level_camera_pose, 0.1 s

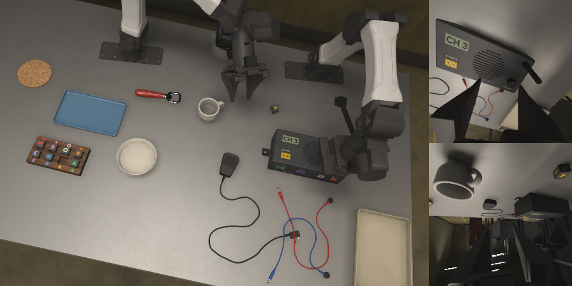R 155 902 543, 15 63 -77, 95 12 29, 46. L 406 909 392, -2 100 -4, 100 2 -2, 75. Camera 1026, 9 91 41, 100 -9 0
R539725386515563423595512529046 L601727348498600496600502498075

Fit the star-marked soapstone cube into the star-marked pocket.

R551727388515568428595511530046
